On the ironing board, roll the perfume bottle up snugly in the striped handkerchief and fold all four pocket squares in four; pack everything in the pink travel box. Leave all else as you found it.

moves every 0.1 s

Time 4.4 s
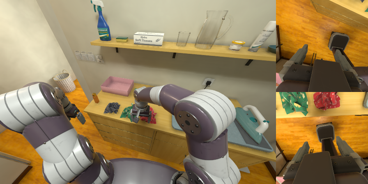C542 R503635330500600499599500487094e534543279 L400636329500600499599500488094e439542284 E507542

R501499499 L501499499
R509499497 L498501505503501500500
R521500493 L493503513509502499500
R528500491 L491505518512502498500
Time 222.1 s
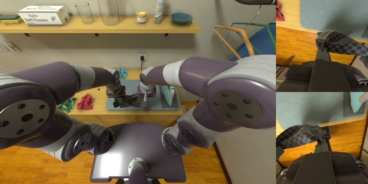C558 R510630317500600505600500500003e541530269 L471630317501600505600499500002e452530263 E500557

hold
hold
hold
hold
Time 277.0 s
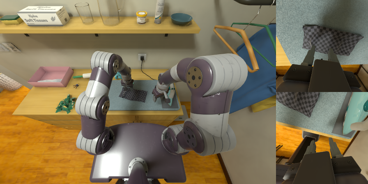C558 R534652330500600500590500543047e542541287 L478674365500600500597500477046e467563322 E500557

hold
L495502499500498500478
L486507500500496500500
L481511501500494500500
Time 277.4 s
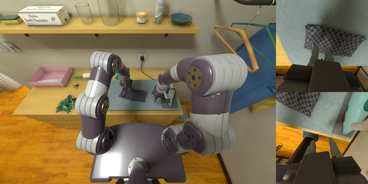C558 R534652330500600500590500543047e542541287 L474676365500600500598500481024e465563323 E500557

L480512501500493500500
L484512500500494501500
L488512500501494501500
L492512500501495500500
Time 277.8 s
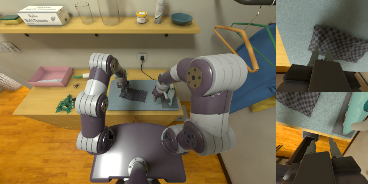C558 R534652330500600500590500543047e542541287 L469681366500600500600500490024e462567325 E500557

L495511500
L497511500500499500500
L498512500
L499511500
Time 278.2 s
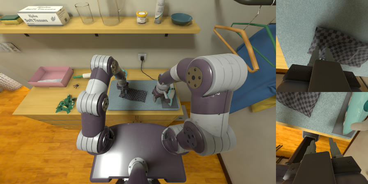C558 R534652330500600500590500543047e542541287 L467687366500600500600500492024e461571328 E500557

L499511499
L499509499
hold
hold
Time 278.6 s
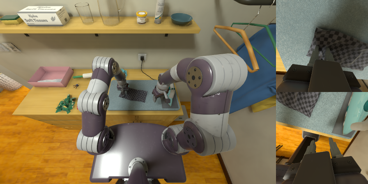C558 R534652330500600500590500543047e542541286 L467690366500600500600500492024e461573329 E500557

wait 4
L500500499
L500501499
L500501499
L499501500500500500507
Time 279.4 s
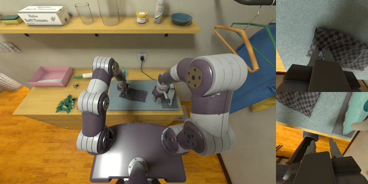C558 R534652330500600500590500543047e542541287 L467690366500600500600500492024e461574330 E500557

L498501500
L497501500500500500506
L496501500
L495501500500500500507
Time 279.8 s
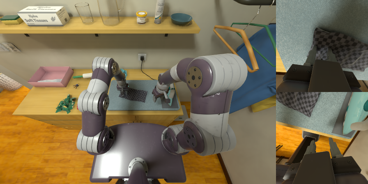C558 R534652330500600500590500543047e542541287 L466691367500600500600500492037e460574330 E500557

L495501500
L496501500
hold
hold
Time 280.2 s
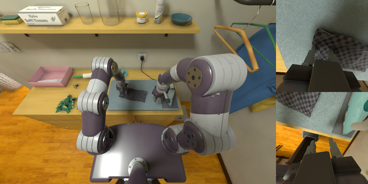C558 R534653330500600500590500543047e542541287 L465691367500600500600500492043e460574330 E500557

hold
L499496499500502500503
L499493499500503500500
L499492499501504500500
L499494499501504500500
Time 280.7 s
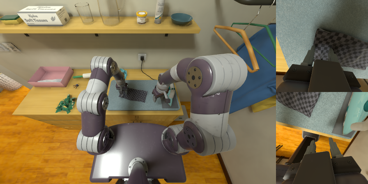C558 R534652330500600500590500543047e542541286 L465689367500600500599500488046e460573329 E500557

L498496500500505500500
L496498500500506500500
L494499501500507500500
L493499501500507500500
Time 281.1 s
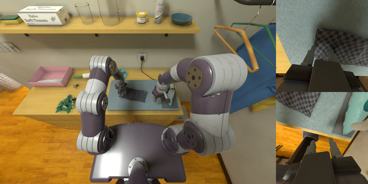C558 R534652330500600500590500543047e542541287 L463688367500600500598500479046e458572329 E500557

hold
hold
hold
hold
L500501499
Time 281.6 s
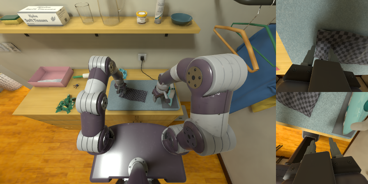C558 R534652330500600500590500543047e542541287 L462688368500600500597500476046e458572329 E500557

L500503500
L500504500500501500500
L500504499
hold
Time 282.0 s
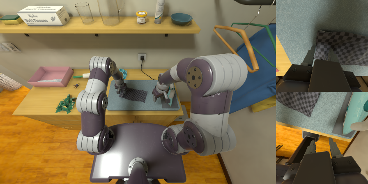C558 R534652330500600500590500543047e542541286 L462690368500600500597500475046e458574330 E500557

hold
hold
L500500499
L500502499
L500503499
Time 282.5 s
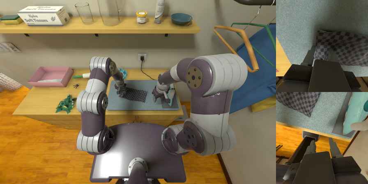C558 R534652330500600500590500543047e542541287 L462690368500600500597500475046e458574330 E500557

L500502499
L500502499500500500492
L502503499
L504503498500500500490
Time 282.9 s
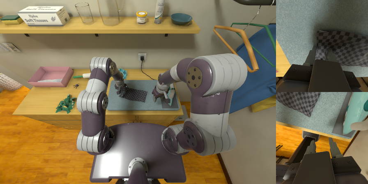C558 R534652330500600500590500543047e542541287 L462691368500600500597500475038e458575331 E500557

L505502498
L504503498500500501494
L505503497
L505502497500500500492
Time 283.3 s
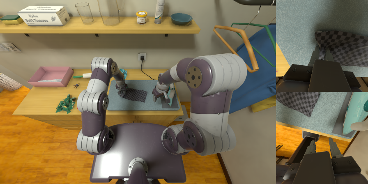C558 R534653330500600500590500543047e542541287 L464691368500600500597500475022e460575331 E500557

L505502497
L504502497500500500494
L505503497
L505502497500500500495
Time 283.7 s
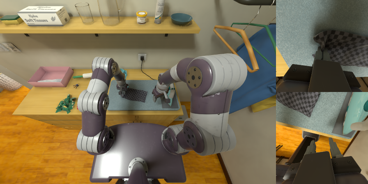C558 R534652330500600500590500543047e542541287 L466691367500600500597500475007e461574330 E500557

L505502497
L504503497
hold
hold
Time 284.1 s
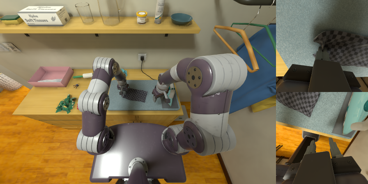C558 R534652330500600500590500543047e542541287 L467691367500600500597500475003e462574330 E500557

hold
hold
R506496497500503500500 L502496497
R511493494500505500500 L503489497499499500500
R513491493500505500500 L504484498
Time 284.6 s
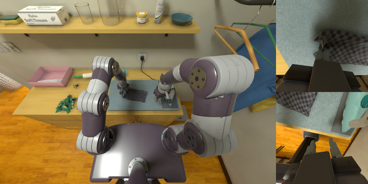C558 R537651328499600500592500538047e543540284 L468688366500600500597500476003e462573329 E500557

R513492493500505500500 L505483498500499500500
R512492493500505500500e504493495 L506483498e501494496
R512492493500505499500e502496499 L507483498e503490494
R513492493500505499500 L509482497
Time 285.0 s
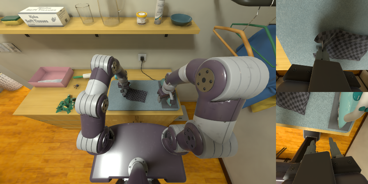C558 R543648326500600500595500531047e545538281 L471682366500600500597500477003e463569326 E500557

R513492493500505499500 L512482496
R512492493500505500500 L516483496
R512492493500505500500 L518485495
R513492493500505499500 L520488495
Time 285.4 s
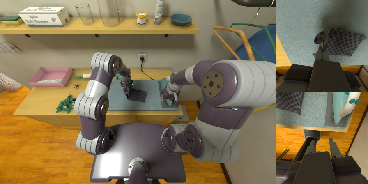C558 R548645324499600501597500524047e546537277 L478675365499600500597501477003e466564322 E500557

R513492493499505499500 L519490495
R512492493499505500500 L520493494
R511493494500505500500 L520495494
R507495496 L513497496
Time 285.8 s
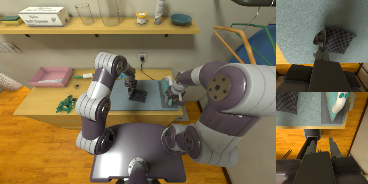C558 R553642321499600500599501517047e547536273 L486673362499600500597501477003e471563320 E500557

hold
hold
hold
hold
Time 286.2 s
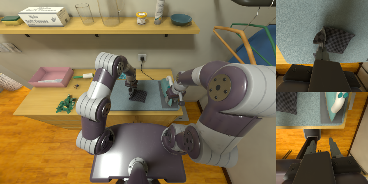C558 R553642322500600500599500517047e547536273 L486673362500600500597500477003e471563320 E500557

hold
L508501497501499502500
L516503495501499505500
L519504495502500507500
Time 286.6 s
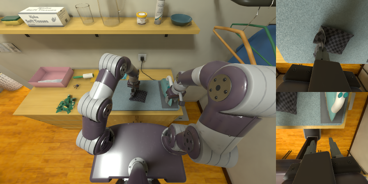C558 R553642321500600500599500517047e547536273 L491674361495600501597505478003e475563319 E500557

L520506495502500507500
L519508495502500507500
L518510495502500508500
L516511495503500509500
